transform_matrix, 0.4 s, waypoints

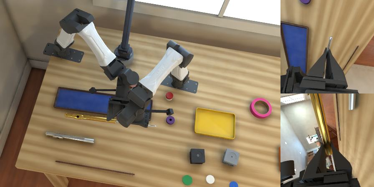R 395 41 135, 94 14 -31, -31 -3 -95, 19. L 377 203 128, 6 3 -100, 99 15 6, 5. Camera 911 216 1466, -45 -5 -89, -25 97 7
right matrix: 0.145 -0.305 0.941 0.395 -0.989 -0.028 0.143 0.041 -0.017 -0.952 -0.306 0.135; gripper: 0.019
left matrix: -0.153 0.987 0.056 0.377 0.988 0.152 0.035 0.203 0.026 0.061 -0.998 0.128; gripper: 0.005

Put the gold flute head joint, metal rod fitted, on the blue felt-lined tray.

right matrix: 0.140 -0.303 0.943 0.395 -0.990 -0.028 0.138 0.040 -0.016 -0.953 -0.304 0.135; gripper: 0.009
left matrix: -0.155 0.987 0.050 0.376 0.988 0.153 0.038 0.202 0.030 0.056 -0.998 0.130; gripper: 0.000
